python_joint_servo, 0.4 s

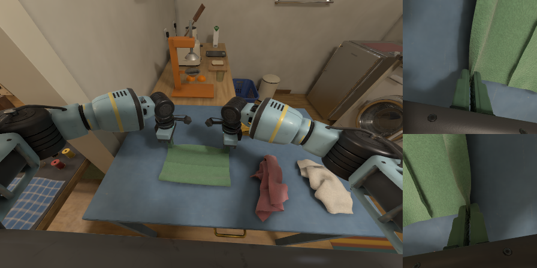R joints 98 19 -85 79 78 -89 -28, 539 -87 839, -6 0 -100, 100 -5 -6, 4. L joints 106 29 -96 82 86 -80 -39, 553 160 842, -4 0 -100, -100 4 4, 4. Torso joints 426. Base. Head 3 48. Camera 182 4 1333, 67 3 -74, 5 -100 0
right.servo_j([1.717, 0.338, -1.481, 1.373, 1.362, -1.549, -0.495])
right.gripper.move(0.004)
left.servo_j([1.855, 0.500, -1.679, 1.423, 1.506, -1.405, -0.674])
left.gripper.move(0.004)
torso.move(0.426)
base.move(0.000, 0.000, 0.000)
head.move(0.052, 0.838)

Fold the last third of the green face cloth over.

right.servo_j([1.730, 0.399, -1.480, 1.553, 1.299, -1.538, -0.378])
right.gripper.move(0.000)
left.servo_j([1.889, 0.572, -1.690, 1.602, 1.438, -1.375, -0.558])
left.gripper.move(0.000)
